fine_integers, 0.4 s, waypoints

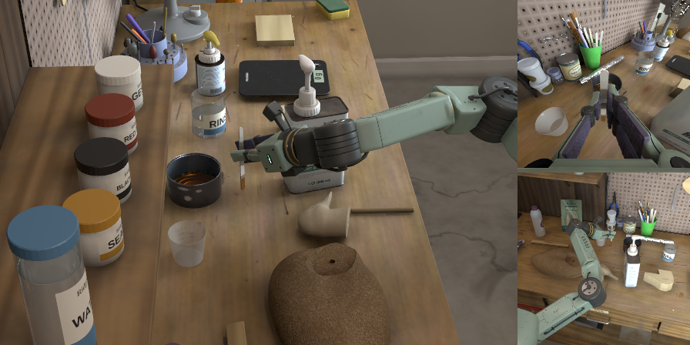R 898 -263 1075, 60 -63 -49, -72 -69 1, 8. Base. Camera 952 1031 1980, -5 -80 -59, -100 7 0
89756,-26264,107512,22197,-9438,12860,806,0,0,0

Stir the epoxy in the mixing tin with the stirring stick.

96750,-34622,106783,21505,-10070,12753,5,8,0,0
